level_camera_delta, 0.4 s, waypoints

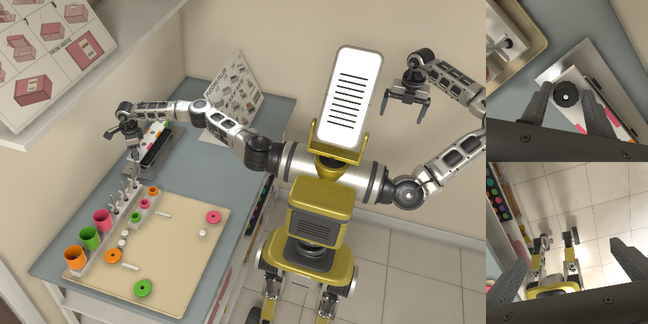R 545 835 1090, 0 100 0, 94 0 -34, 110. L -411 1130 1198, 0 100 0, -35 0 94, 42. Base. Camera 1250, 1 70 72, 100 -2 0

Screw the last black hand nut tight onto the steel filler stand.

R500500500 L500500499500400500460 B500500500
